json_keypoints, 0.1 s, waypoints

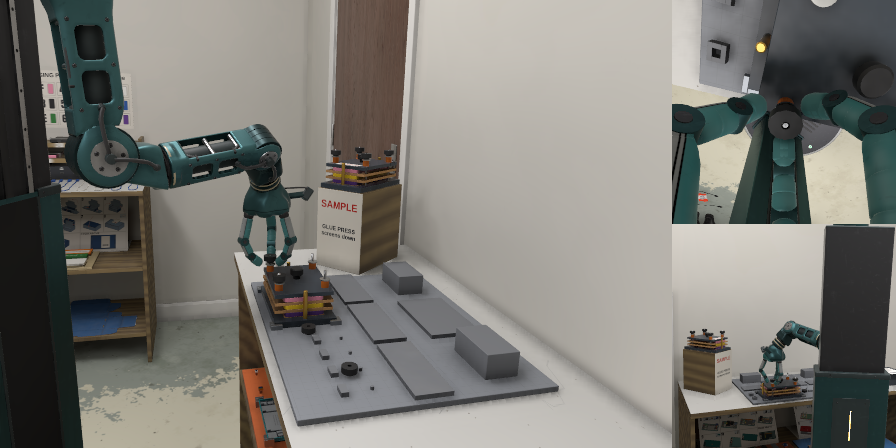R 268 280 99, 4 5 -100, 18 -98 -4, 31, tips 0 -24 152, 21 12 152, -21 12 153. Base. Camera 567 -718 425, -16 96 -24, 98 17 3
{"arm": {"points": [263.2, 274.2, 218.6, 263.3, 304.9, 99.8, 272.3, 254.5, 97.9], "thumb": [0.0, -23.9, 152.0], "index": [20.6, 11.9, 152.5], "middle": [-20.9, 12.0, 152.6]}, "base": [0.0, 0.0, 0.000]}

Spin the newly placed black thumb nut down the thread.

{"arm": {"points": [265.2, 275.9, 218.9, 261.9, 304.6, 99.7, 275.6, 255.7, 98.4], "thumb": [0.0, -24.5, 152.9], "index": [20.0, 11.4, 152.3], "middle": [-20.5, 11.7, 152.7]}}
